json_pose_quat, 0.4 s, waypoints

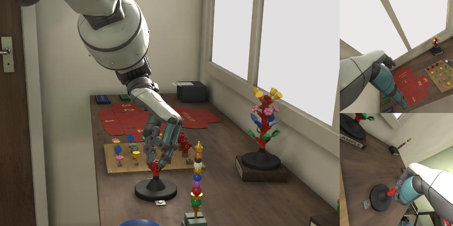R 682 -255 80, -22 -29 -93, 60 -80 11, 1, tips 21 43 153, 24 74 155, 9 54 79. L 611 251 537, 0 0 -100, -100 0 0, 119, tips 22 14 152, 30 -130 154, 6 -130 154. Camera 481 -1182 463, 23 93 -27, 97 -24 2
{"right": {"position": [0.682, -0.255, 0.080], "rotation": [0.108, 0.935, 0.301, -0.153], "gripper": 0.001, "thumb": [0.021, 0.043, 0.153], "index": [0.024, 0.074, 0.155], "middle": [0.009, 0.054, 0.079]}, "left": {"position": [0.611, 0.251, 0.537], "rotation": [0.001, 0.707, -0.707, 0.001], "gripper": 0.119, "thumb": [0.022, 0.014, 0.152], "index": [0.030, -0.130, 0.154], "middle": [0.006, -0.130, 0.154]}}

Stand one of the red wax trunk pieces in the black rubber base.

{"right": {"position": [0.682, -0.256, 0.080], "gripper": 0.011, "thumb": [0.021, 0.034, 0.153], "index": [0.023, 0.082, 0.155], "middle": [0.009, 0.054, 0.081]}}
